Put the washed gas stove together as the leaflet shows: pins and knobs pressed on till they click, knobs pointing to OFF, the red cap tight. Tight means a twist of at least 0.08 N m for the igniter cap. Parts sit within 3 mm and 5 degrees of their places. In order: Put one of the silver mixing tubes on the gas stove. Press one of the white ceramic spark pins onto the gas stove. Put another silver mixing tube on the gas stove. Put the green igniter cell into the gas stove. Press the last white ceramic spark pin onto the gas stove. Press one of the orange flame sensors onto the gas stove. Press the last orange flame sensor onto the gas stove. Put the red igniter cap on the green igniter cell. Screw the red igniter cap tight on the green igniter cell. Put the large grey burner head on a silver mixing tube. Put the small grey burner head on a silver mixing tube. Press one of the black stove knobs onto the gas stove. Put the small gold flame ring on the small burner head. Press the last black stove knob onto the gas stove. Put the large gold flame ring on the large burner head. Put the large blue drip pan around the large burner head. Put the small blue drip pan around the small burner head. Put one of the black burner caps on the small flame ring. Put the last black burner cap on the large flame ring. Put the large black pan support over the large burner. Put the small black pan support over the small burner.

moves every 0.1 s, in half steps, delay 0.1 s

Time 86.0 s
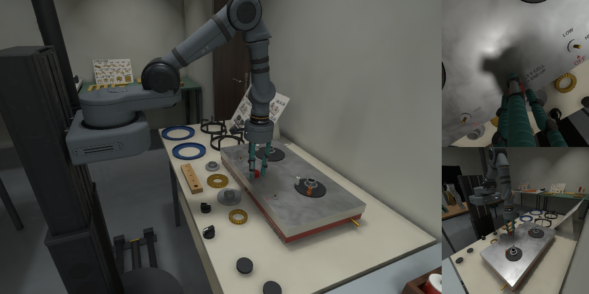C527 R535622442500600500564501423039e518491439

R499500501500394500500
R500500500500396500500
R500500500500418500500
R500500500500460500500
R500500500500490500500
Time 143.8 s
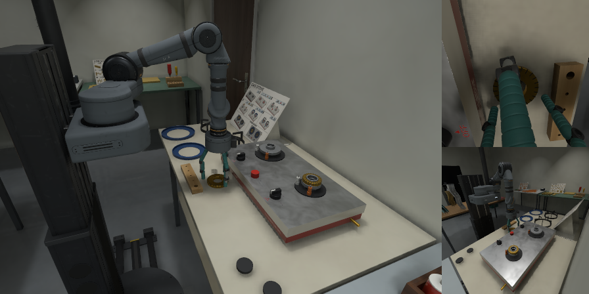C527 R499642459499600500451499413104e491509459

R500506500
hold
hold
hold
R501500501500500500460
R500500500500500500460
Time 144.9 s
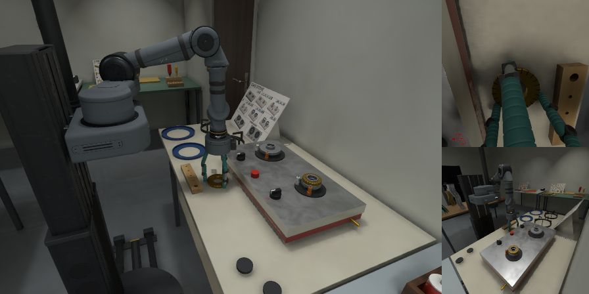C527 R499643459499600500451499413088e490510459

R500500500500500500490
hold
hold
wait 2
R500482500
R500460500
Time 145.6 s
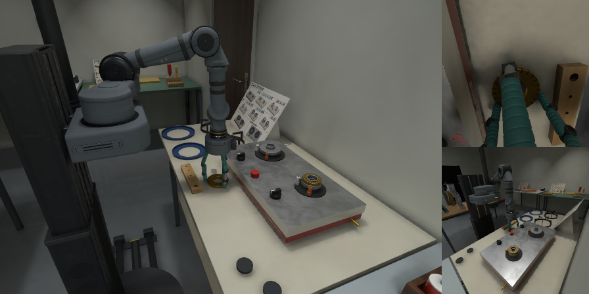C527 R499641459499600500451499413088e490509459

R501434501
R503412503501500499500
R511400506
R523400511
R551420525e455464512
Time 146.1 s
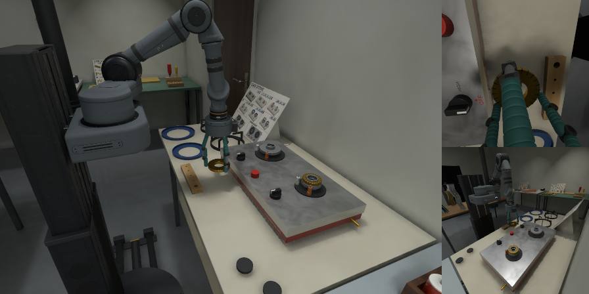C527 R502619461501600500451500413088e482489459

R581448538e483498517
R595468546
R602484547
R604490549
R601488549
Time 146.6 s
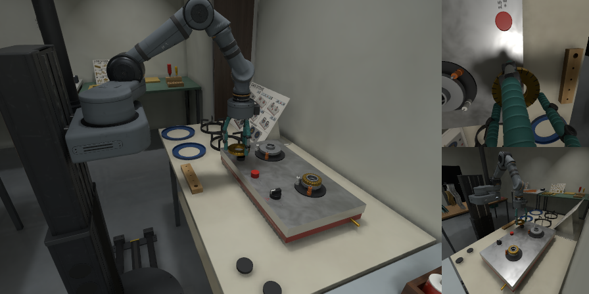C527 R527610472499600499451499413088e488493465

R599490547
R599496547
R595500543
R585500539
R564502529
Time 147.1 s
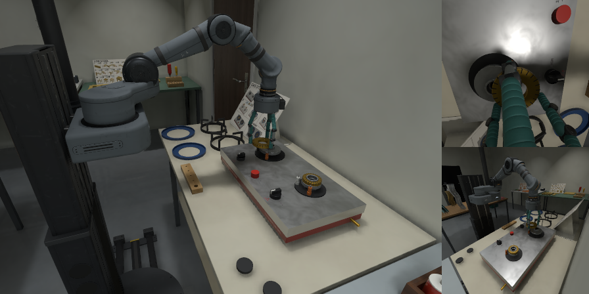C527 R550610482499600499451498413088e501502469

R541504521501498499500
R521504510
hold
R500498500
hold
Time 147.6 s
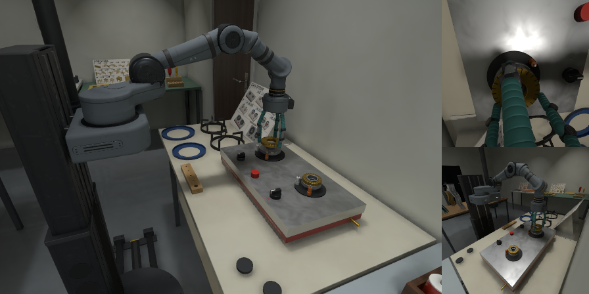C527 R558610486499600499451499413088e508509470

hold
hold
R500506500
R500512500
R501516501
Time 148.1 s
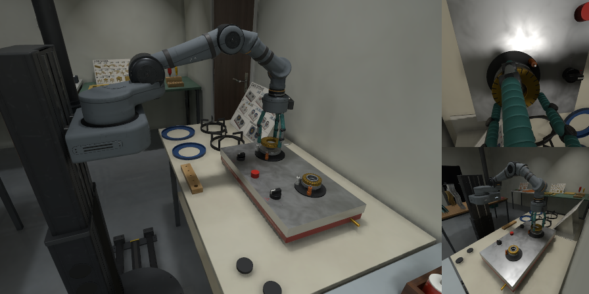C527 R558611486499600499451499413088e508509470

R501516501
R500518500
R500516500
R500510500
R500506500
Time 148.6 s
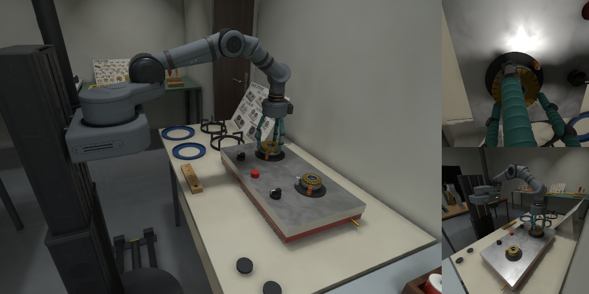C527 R558616486499600499451499413088e509513471

hold
hold
hold
R500500500500500500510
hold
hold
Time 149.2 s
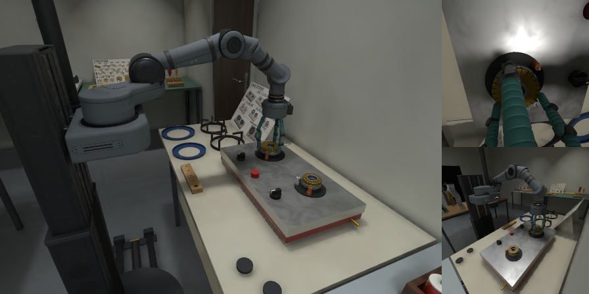C527 R558617486499600499452499413092e510513471

hold
hold
hold
R499484501500500500460
R494466503500500500460
R473456516501500499460
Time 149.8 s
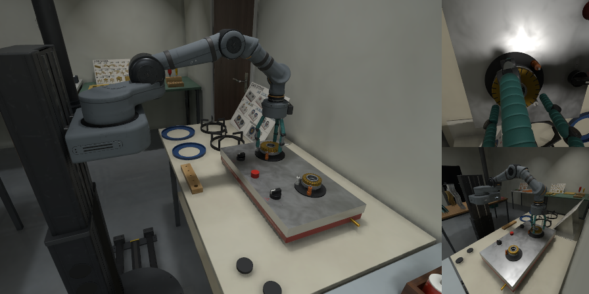C527 R558614487499600499451499413095e509510471

R448456533501500499460e451456522
R425470550500500500460e438464534
R413490557499500501460
R410504560499498501460
R410506560499496501468
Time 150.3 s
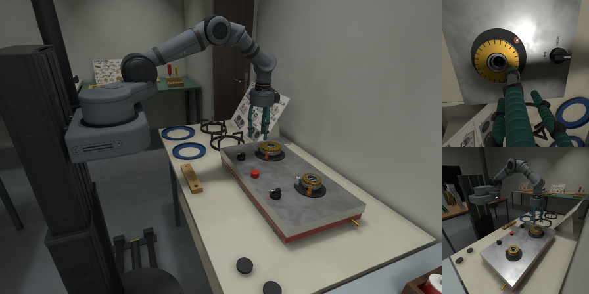C527 R543607496500600500451501413057e496502477

R409510559499490501500
R409516559500486500500
R411520559500484500500
R413522557499482501500
R411522559499480501500
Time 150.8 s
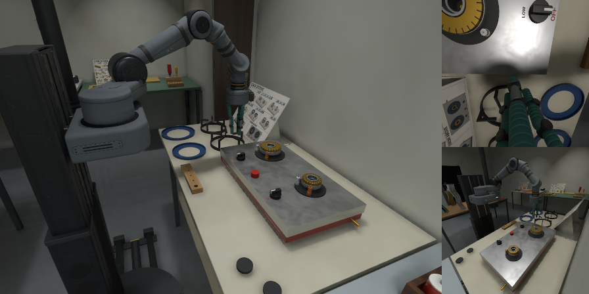C527 R517611513501600500462500408026e477499490

R411522559500480500500
R411520559500478500500
R410522557501476501500e439516536
R410522557501476501500e439518536
R410522557500476500500e442514539
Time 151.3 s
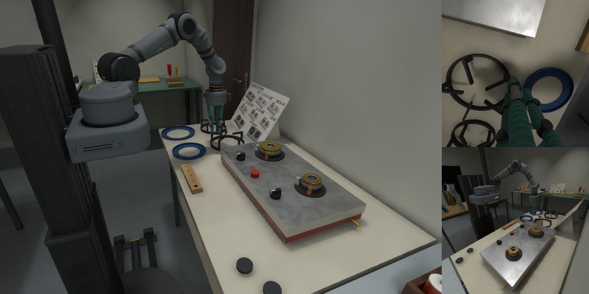C527 R493617529500600500481500402026e462502501

R411524559500476500500
R413528557500476500500
R413530557501476501500
R413532557501478501500
R414534556501478501500
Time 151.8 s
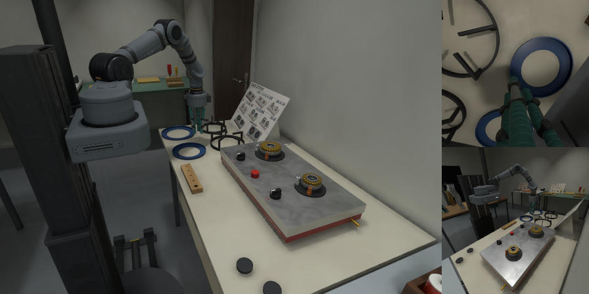C527 R470624545500600500503500400026e447508512

R416536554500480500500
R421536552500482500500
R432534546503484500500
R449528534503484500500
R468522521501488501500
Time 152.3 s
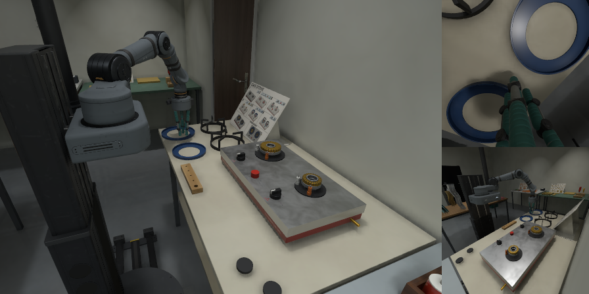C527 R451633557500600499519499402026e436517519

R486512511501492501500
hold
hold
hold
hold
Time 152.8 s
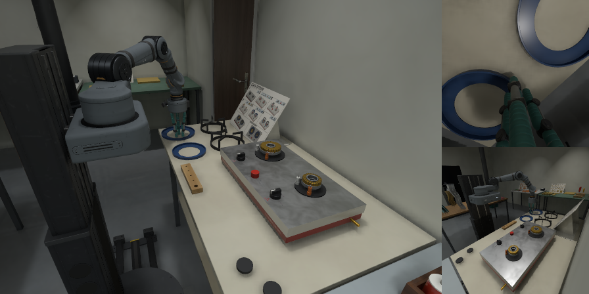C527 R446636560500600499526500403026e434520521

R501512501
R503526500
R503530500
R500526500
R499516501
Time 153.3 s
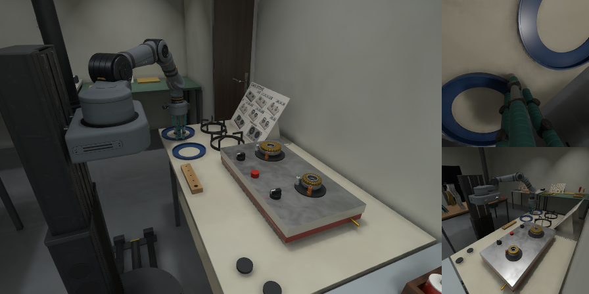C527 R447641560500600499525499403026e435525521

R500508500
hold
hold
hold
R499500499499500499474
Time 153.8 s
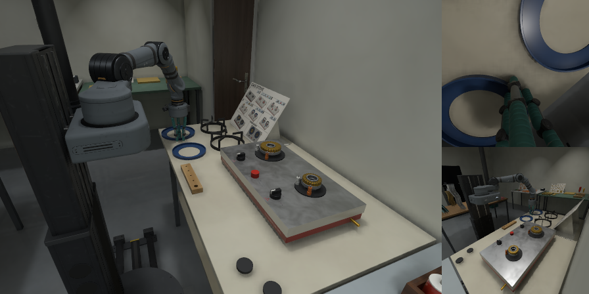C527 R447642560500600500526500403026e435526521

hold
R499500501500500500500
hold
hold
hold
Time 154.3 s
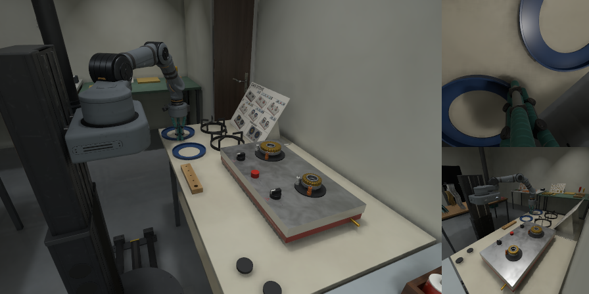C527 R447642560500600499525499403008e434526522

hold
hold
hold
hold
R501482499
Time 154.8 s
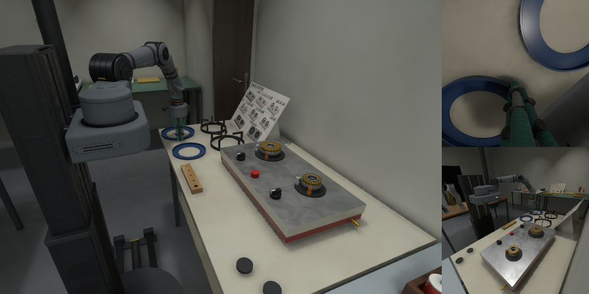C527 R447642560500600499525499403007e434526522

R506464494
R525446480
R545440463e522440472
R563440450
R570446440
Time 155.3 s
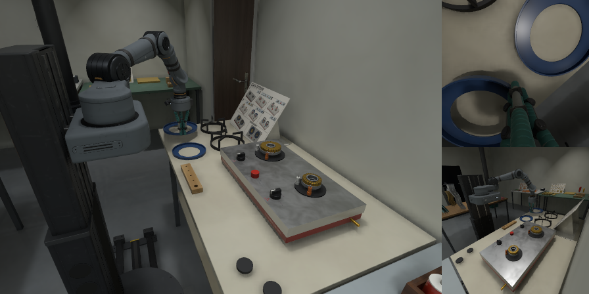C527 R455629553500600500526500403007e439512516

R577450436
R580456436
R582460434
R582468432
R583474430
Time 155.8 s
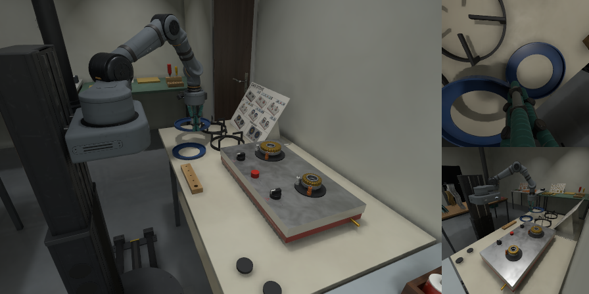C527 R476618536500600500526500403007e453499505

R584480431
R584482431
R584482431
R584482431
R583482430
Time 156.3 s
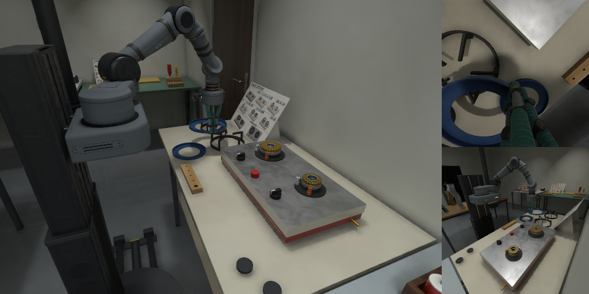C527 R496613519500600499526500403007e465495496

R583482430e552492453
R584482431e548496452
R583480433
R583480433
R582482432
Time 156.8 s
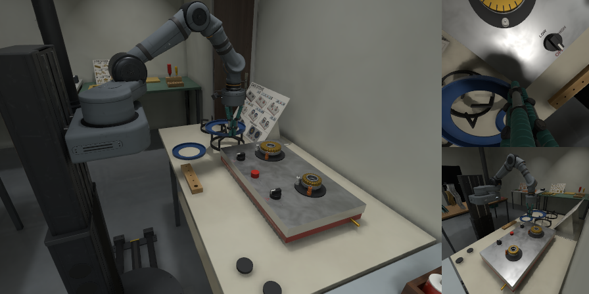C527 R520608499499600499526499403007e483493481

R583484430
R583486430
R584488431
R583494433501500499500
R584498431
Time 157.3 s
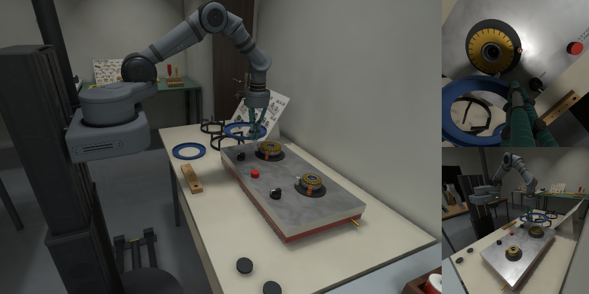C527 R543605480499600499526499403007e498495468

R583500430
R583502433
R573518440
R558534453
R534542471
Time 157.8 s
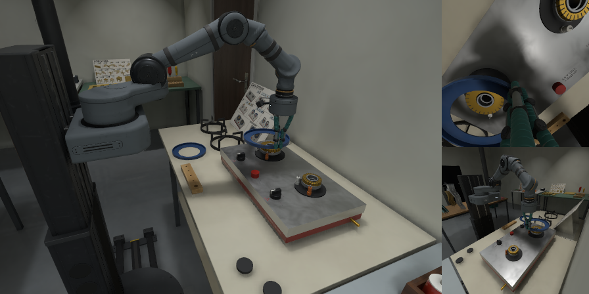C527 R562609463499600499526499403007e513504456

R511536491
R500522503
hold
hold
hold
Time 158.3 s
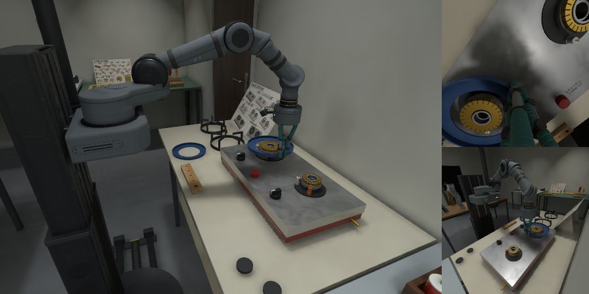C527 R564614462500600499526499403007e515507456

hold
hold
R501500501503500503500
R501502501
R501510501503500503500
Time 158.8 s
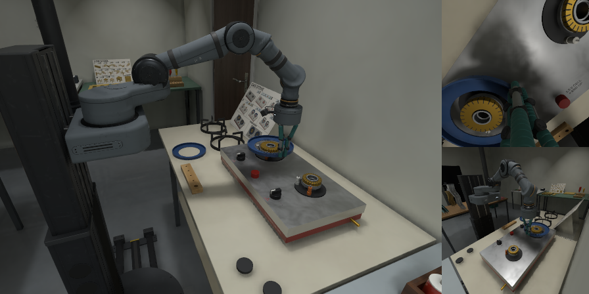C527 R564614462499600500526500403007e516507455

R500516503
R499518501
R500518500e499518501
R500518500
R500518500
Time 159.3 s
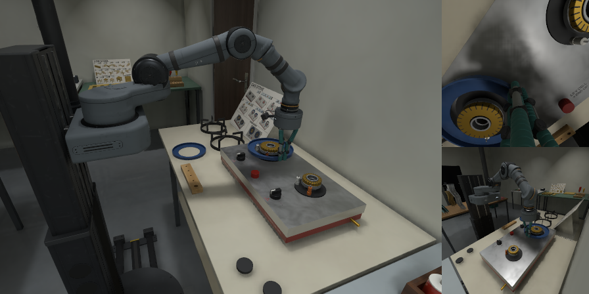C527 R564619462498600501526501403007e517512455

R500518500
R500518500
R500512500
R500506500
hold
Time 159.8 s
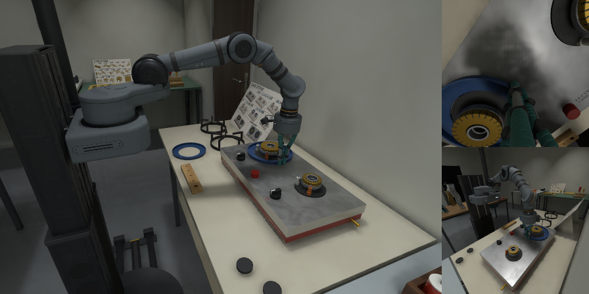C527 R564623462498600501526501403007e518515455

hold
hold
R500500500500500500510
hold
hold
hold
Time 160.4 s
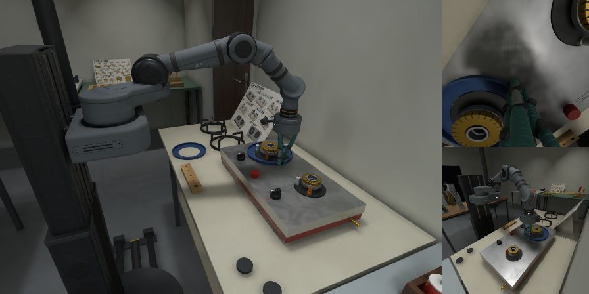C527 R564623462498600501526501403016e518515455

hold
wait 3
R499482501500500500508
R494464503
R477446509
R456442519
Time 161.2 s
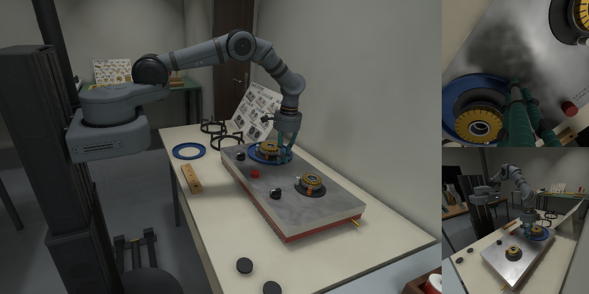C527 R563618463498600501526501403025e515509456

R431454530
R411474539
R404492543
R404502543
R403508542499500501500
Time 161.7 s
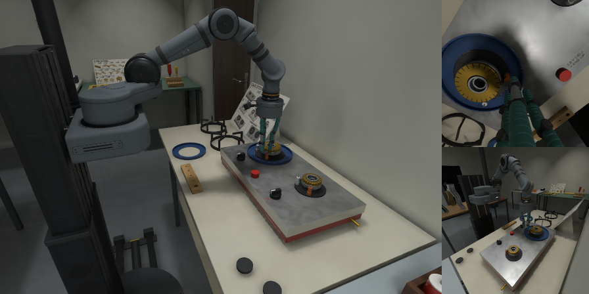C527 R545610471499600501526501403025e502497462

R403510542
R403514542
R406516542
R406522542499500501500
R407526540
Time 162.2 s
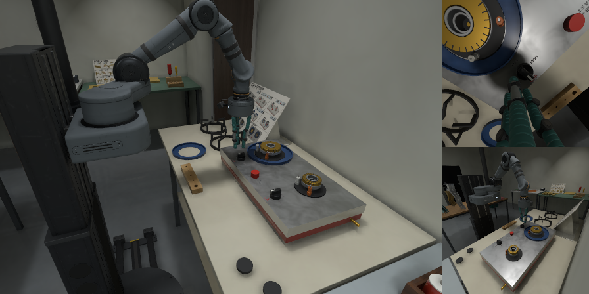C527 R517613483499600501526501403025e483491473

R407530540e442512536
R407534540500500500500e447514537
R408538539e455518540
R413542537
R414546539
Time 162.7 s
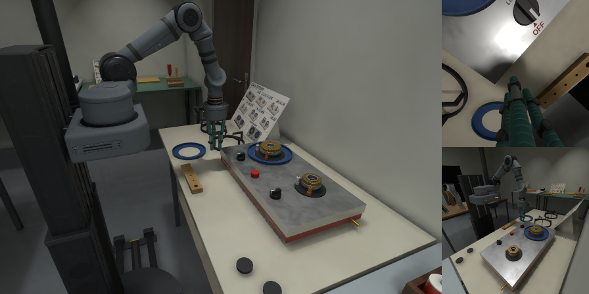C527 R494621493500600500525500403025e472494482

R414546539
R420544536499500499500
R428540530
R446530523
R466518514
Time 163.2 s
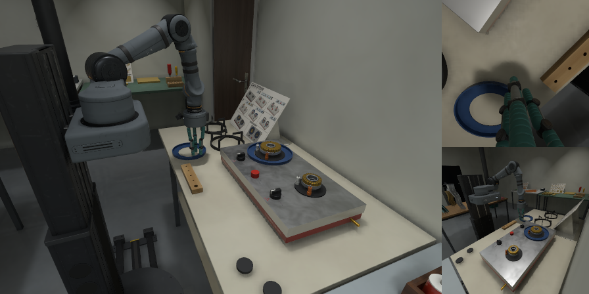C527 R471634503500600499525499403025e459504495

R483508509
hold
hold
hold
R501512499
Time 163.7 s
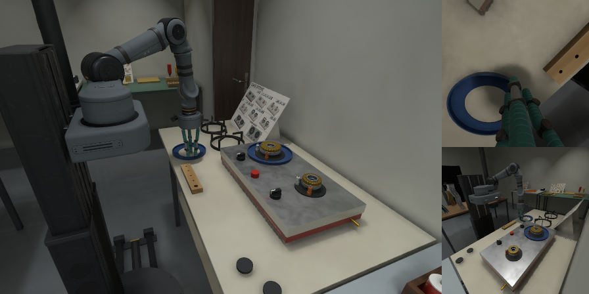C527 R468636505500600499525499403025e457505496

R500526497
R500530500
R500524500
R500514500
R500506500
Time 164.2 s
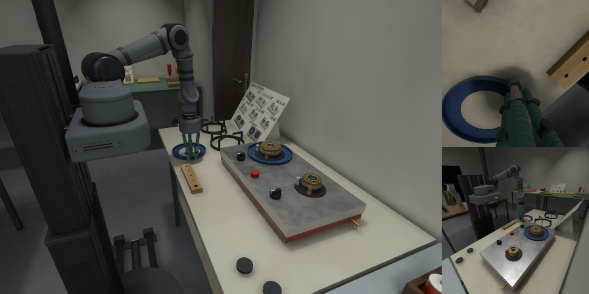C527 R468641505500600499525499403025e459510497

hold
hold
hold
R500500500500500500474
hold
hold
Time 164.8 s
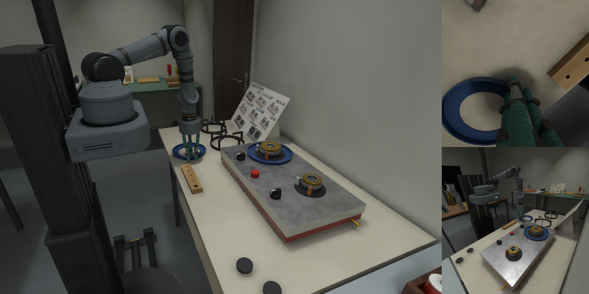C527 R468642505500600500525500403021e459510497

hold
hold
hold
hold
hold
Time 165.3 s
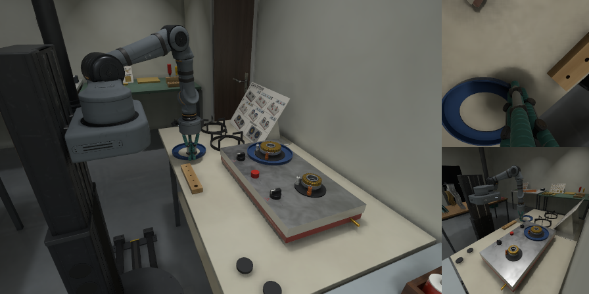C527 R468642505500600500525500403008e459510497

hold
hold
R501484499
R504464496
R518444484
R532434470
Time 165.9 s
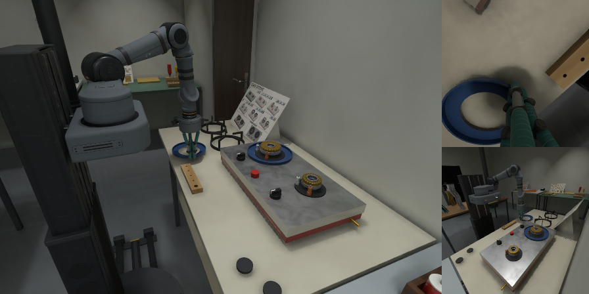C527 R469637504500600500526500403007e459504495

R551430457e522440449
R562432449e526446442
R567438443
R570444440
R573454437
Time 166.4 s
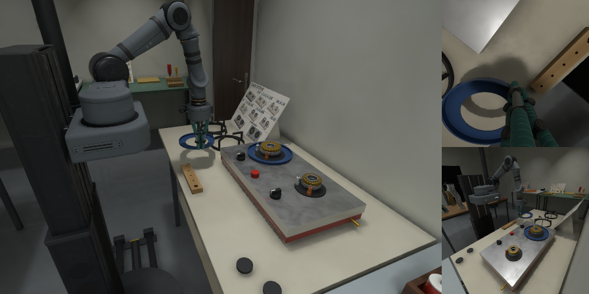C527 R483619491500600500526500403007e466489480

R576462434
R577468433
R579472432
R582476432
R580480433
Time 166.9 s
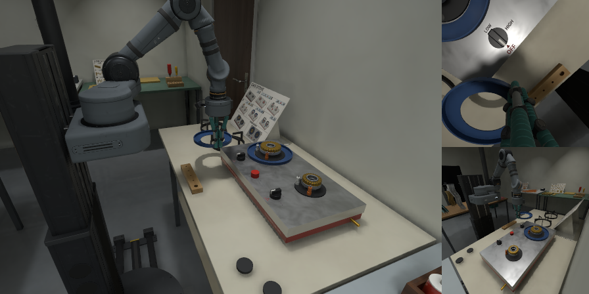C527 R504610474500600500525500403007e478484466

R580482433
R582484432
R580488430
R580490430e546514453
R580492433e544522456
